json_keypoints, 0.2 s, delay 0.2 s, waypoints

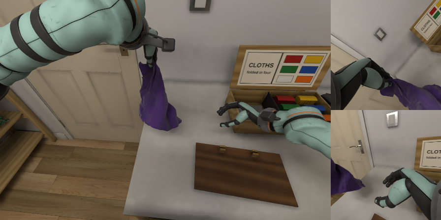R 501 -145 173, 2 76 -64, 100 -1 1, 38, tips 12 14 104, 17 65 105, 4 65 105. L 519 76 357, 21 -2 -98, -97 9 -21, 0, tips 11 -33 105, 18 -39 104, 3 -40 106. Base. Head 5 38. Camera 159 7 564, 68 7 -73, 9 -100 -1
{"right": {"points": [498.7, -236.8, 250.5, 471.4, -144.8, 172.8, 529.9, -145.4, 173.5], "thumb": [12.4, 14.1, 104.2], "index": [17.4, 65.1, 105.0], "middle": [3.8, 65.1, 105.1]}, "left": {"points": [494.1, 77.9, 474.7, 509.1, 76.4, 355.2, 528.5, 74.6, 359.3], "thumb": [10.6, -33.5, 104.7], "index": [17.7, -38.7, 104.3], "middle": [3.1, -40.2, 105.8]}, "base": [0.0, 0.0, 0.000], "head": [0.088, 0.664]}

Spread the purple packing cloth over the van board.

{"right": {"points": [469.7, -227.4, 245.3, 457.3, -124.2, 176.0, 525.9, -136.7, 180.4], "thumb": [12.5, 7.7, 104.1], "index": [17.4, 69.5, 104.9], "middle": [3.8, 71.1, 105.0]}, "left": {"points": [500.0, 64.7, 474.7, 515.1, 66.8, 355.2, 534.8, 69.2, 359.5], "thumb": [15.9, -61.8, 90.2], "index": [15.4, -22.7, 95.2], "middle": [4.6, -29.0, 99.1]}, "base": [0.0, -0.1, 0.000], "head": [0.092, 0.658]}
